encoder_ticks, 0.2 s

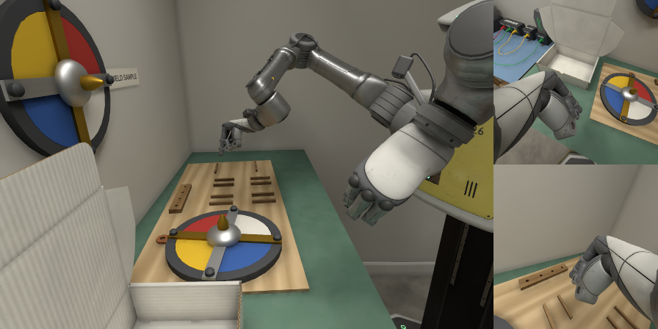R joints 124 85 -125 122 -127 80 -40, 583 -421 179, 47 -6 -88, 33 -91 24, 0, tips 22 47 87, 19 50 134, 6 47 80, -11 44 72. L joints 94 80 -68 125 -87 67 -73, 486 122 243, -7 -59 -80, -89 -33 32, 0, tips 22 -48 87, 19 -52 135, 6 -47 80, -11 -43 72. Torso joints 652. Base. Camera 747 447 452, -26 -90 -34, -96 29 -4
3459,3011,630,3441,607,2962,1591,0,22,47,87,19,50,134,6,47,80,-11,44,72,3122,2955,1271,3468,1053,2814,1213,0,22,-48,87,19,-52,135,6,-47,80,-11,-43,72,652,0,0,2048

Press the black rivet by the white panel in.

done
